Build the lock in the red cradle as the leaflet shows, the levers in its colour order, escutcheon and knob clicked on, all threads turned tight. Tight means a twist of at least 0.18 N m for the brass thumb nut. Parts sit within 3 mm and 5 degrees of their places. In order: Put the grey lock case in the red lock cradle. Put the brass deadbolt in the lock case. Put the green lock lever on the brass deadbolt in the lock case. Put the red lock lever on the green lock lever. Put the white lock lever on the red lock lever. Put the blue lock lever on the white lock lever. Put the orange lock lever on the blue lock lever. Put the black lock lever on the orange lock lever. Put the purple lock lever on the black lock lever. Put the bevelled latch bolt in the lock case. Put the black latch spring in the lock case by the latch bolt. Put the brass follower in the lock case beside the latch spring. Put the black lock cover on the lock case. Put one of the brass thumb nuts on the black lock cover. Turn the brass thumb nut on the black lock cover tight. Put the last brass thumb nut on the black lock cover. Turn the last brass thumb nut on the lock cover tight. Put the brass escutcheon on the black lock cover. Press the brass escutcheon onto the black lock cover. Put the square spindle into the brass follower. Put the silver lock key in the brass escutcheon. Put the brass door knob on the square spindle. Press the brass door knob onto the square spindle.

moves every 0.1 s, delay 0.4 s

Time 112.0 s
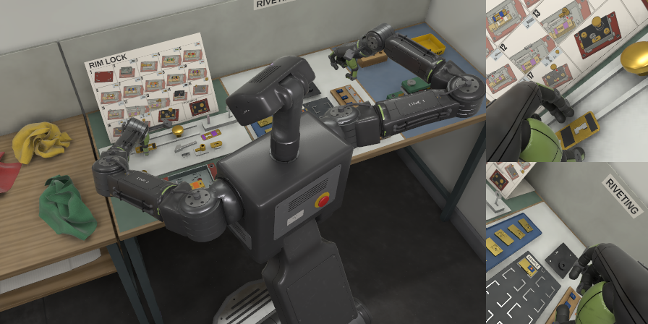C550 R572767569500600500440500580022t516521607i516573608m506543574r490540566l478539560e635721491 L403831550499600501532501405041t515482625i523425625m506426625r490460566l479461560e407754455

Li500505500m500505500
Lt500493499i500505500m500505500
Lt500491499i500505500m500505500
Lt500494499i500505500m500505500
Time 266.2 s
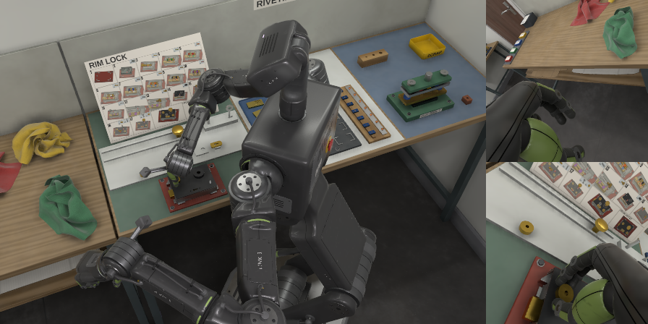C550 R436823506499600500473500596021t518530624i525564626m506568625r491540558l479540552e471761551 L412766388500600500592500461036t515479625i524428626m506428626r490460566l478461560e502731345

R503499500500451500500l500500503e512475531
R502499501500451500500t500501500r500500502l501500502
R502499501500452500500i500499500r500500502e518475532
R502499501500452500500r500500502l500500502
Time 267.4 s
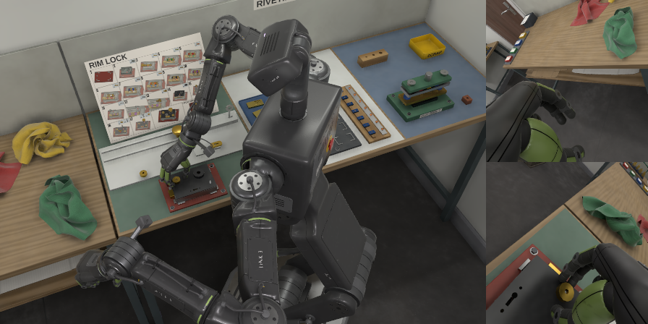C550 R438823507500600501419501441030t515524624i524569625m506570626r490540566l479539559e482730578 L412766388500600500592500461036t515479625i524428626m506428626r490460566l478461560e501730345

R502500501500505500500t500503500i500501500
R502500499500519500500t500503500
R502500499500531500500t499503500e522554532
R501499502500539501500t500503499i500497499m500498499
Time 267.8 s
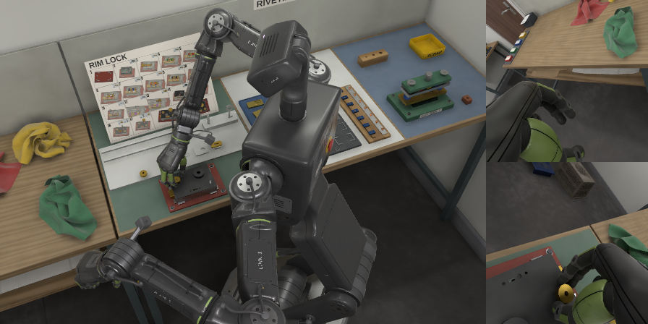C550 R437823506500600500441500419022t515529624i524564626m506569625r490540566l479539559e478719571 L412766387500600500592500461036t515479625i524428626m506428626r490460566l478461560e502731345

R500499501501545501500t501510497i499492498m500494498r500500498l500500498e505546501
R499499500501549500500t502518494i498489497m500489497r500500497l501500497
R499499500500550501500t502518493i498488496e485530477
R499499502501549501500t501515495i498490497m500492498r500500497l501501497
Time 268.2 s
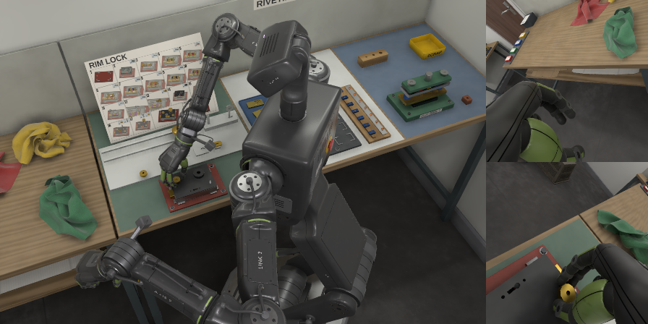C550 R438824506501600500418501443020t515532624i524565626m506570625r490540566l479539559e486739582 L413766388500600500592500461036t515479625i524428626m506428626r490460566l478461560e501731345

R499499502501549500500t501512496i499492498m500494498r500500497e480525466
R500499502501549500500i498493498l500500498e480520463
R500499503501549500500t501514495r500500497l500500498e482517462
R500499503501549500500t500513496l500500498e486518463
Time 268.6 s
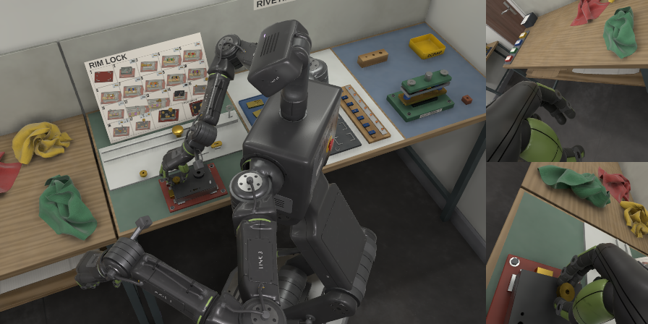C550 R437824506500600499401501513016t516534624i524563625m507568625r490540563l479539557e481753573 L412766387500600500592500461036t515479625i524428626m506428626r490460566l478461560e501731345

R501499503501549500500t500516495i498492498m499494498r500501497l500501498e484505464
R502499503501536500500t500518494i499491497m499493498l500501498e486494474
R502499503501516500500t500520493i498490497r500501498
R503499503
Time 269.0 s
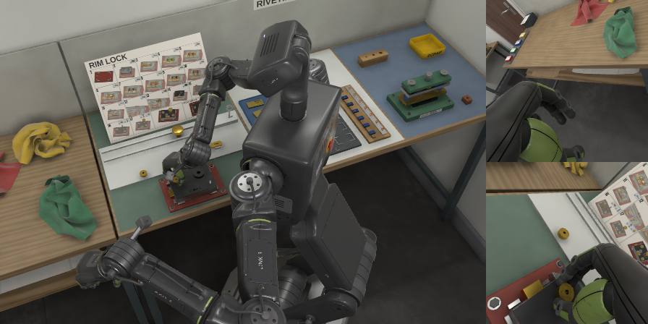C550 R436824505500600499429501570017t516533624i524562625m507568625r490540561l479540554e475760561 L412766387500600500592500461036t515479625i524428626m506428626r490460566l478461560e501731345

Rm500492497r499501499l500501499
Rt500519493m500493497
Rt500509497i499495499m500497499
R503499503501500499500t500499500i500501500m500501500r501499500l500499501
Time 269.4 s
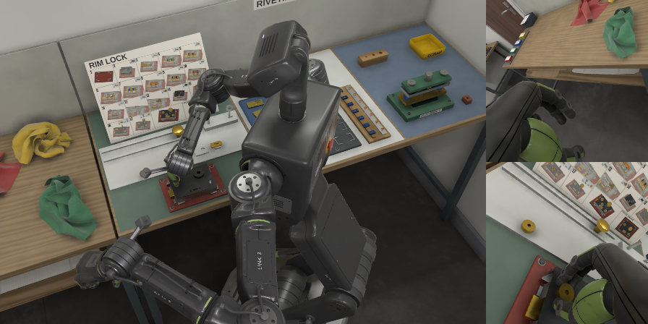C550 R436824505500600499472501596016t516533624i524562625m506567625r490541558l479541552e471761551 L412766387500600500592500461036t515479625i524428626m506428626r490460566l478461560e501731345

R503498503t500498500i500502500m500503500
R503497502500499500500t499496500i500504500m500505500
R502497502500486500500t499493500i500508499m500506500r500499502l500500502
R501498501500467500500t499492500i499508499m500501500r499501505l500500503e501481518
